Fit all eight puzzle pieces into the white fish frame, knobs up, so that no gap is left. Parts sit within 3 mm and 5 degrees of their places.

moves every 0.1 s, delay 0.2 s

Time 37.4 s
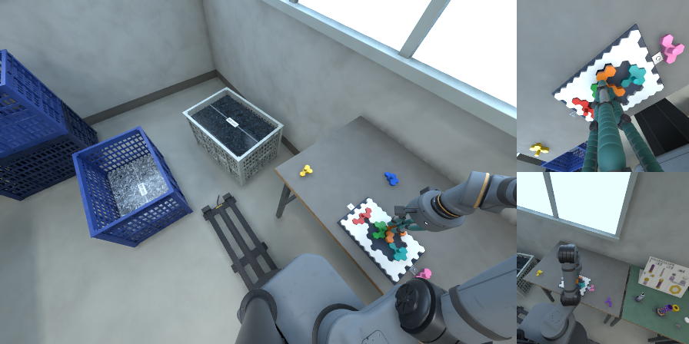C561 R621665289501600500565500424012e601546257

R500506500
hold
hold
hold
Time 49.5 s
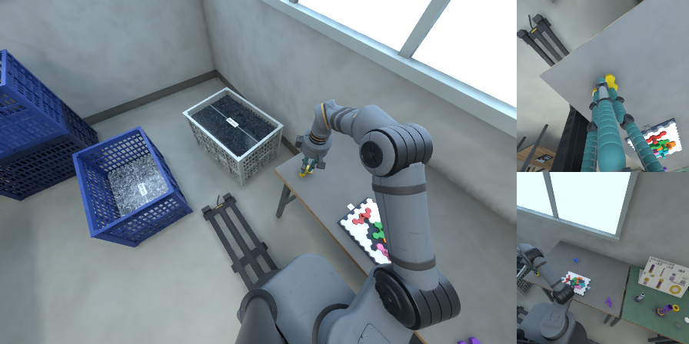C561 R550671353501600500569499573022e564571301

hold
R500500500
hold
hold
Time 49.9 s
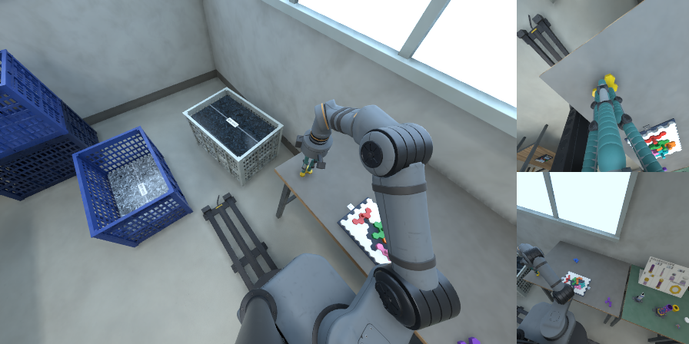C561 R551671353501600500569499573013e564571301

hold
hold
hold
R500490500
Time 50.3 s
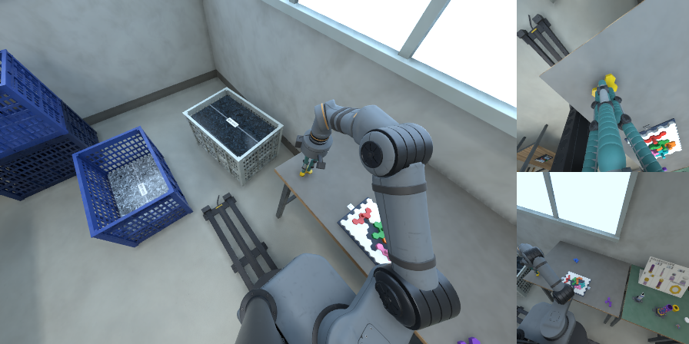C561 R551671353501600500569499573012e564571301

R500480499500501500500
R504476495500505500500
R510478489500509500500
R519481479500518500500
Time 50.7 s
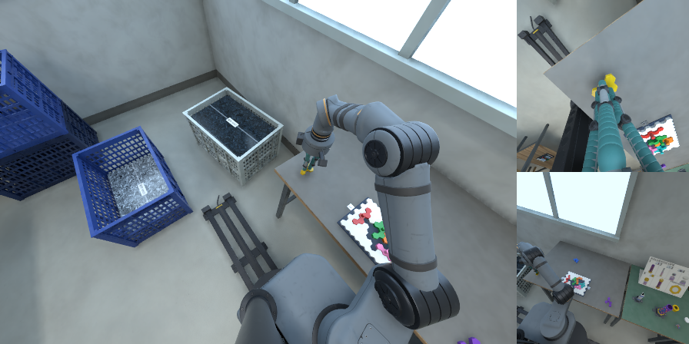C561 R551664352501600501571499571012e565568298

R527485469500526500500
R533491463499532501500
R537495460499535501500
R537498459499536500500
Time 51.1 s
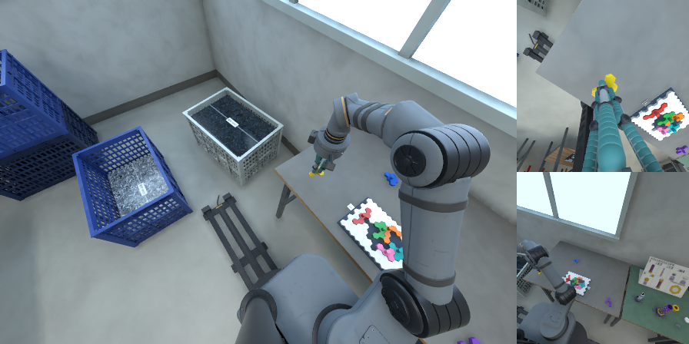C561 R560658342501600502588498547012e570561290

R536498458499536500500
R536498459499535500500
R537498459499536500500
R538498459499537500500
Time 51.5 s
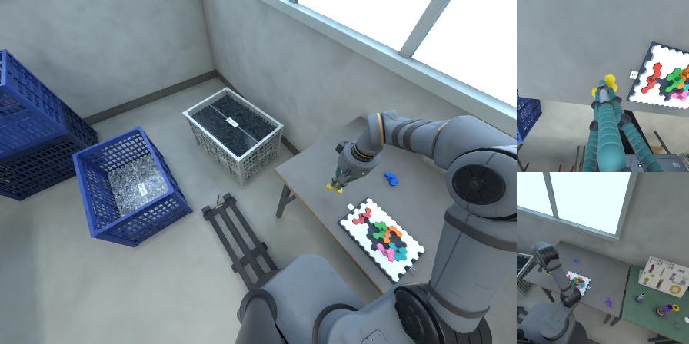C561 R576657325500600501600500496012e581554275

R537498459500536500500
R536499460500535500500
R534501462499533500500e516496470
R529503468499528500500e513499476
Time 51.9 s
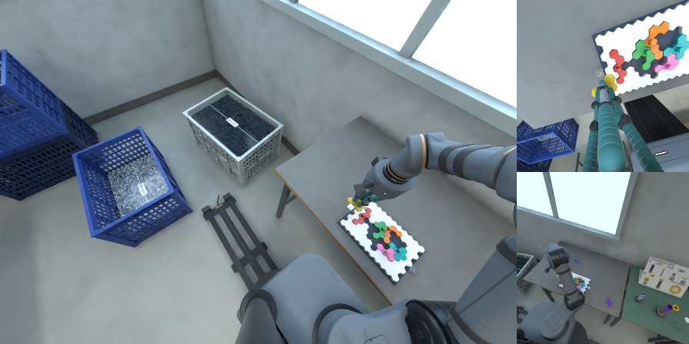C561 R593656308500600502583501445012e589549260

R523505474499522500500
R516507483499516499500
R510509489499510499500
R505509494500505500500
